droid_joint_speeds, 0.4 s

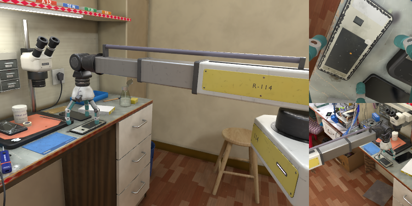R joints 25 179 179 0 -90 -6, 773 -335 35, 0 0 -100, 94 -33 0, 114, tips 0 -66 147, 57 32 147, -56 33 147. Torso joints 541. Camera 398 580 391, 7 -96 -28, -100 -9 4

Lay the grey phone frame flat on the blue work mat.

[0.01, -0.007, -0.007, 0.00, 0.00, 0.04, 0.19, 0.000, 0.000, 0.000, 0.000, 0.000, 0.000, 0.000, 0.000, 0.000, 0.001]
